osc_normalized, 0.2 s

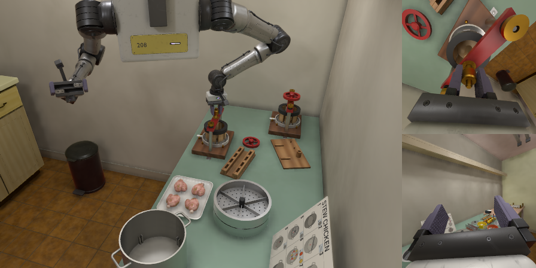R 199 -323 1330, 82 28 49, 28 -96 9, 94. L -92 262 1025, 0 0 -100, 4 -100 0, 28. Base. Camera 1226 -27 1757, -83 13 -54, 16 99 0

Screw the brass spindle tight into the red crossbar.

[0.000, 0.000, 0.000, 0.000, 0.000, 0.000, -1.00, 0.002, -0.002, -0.002, 0.004, -0.002, -0.632, 1.00, 0.000, 0.000, 0.000]
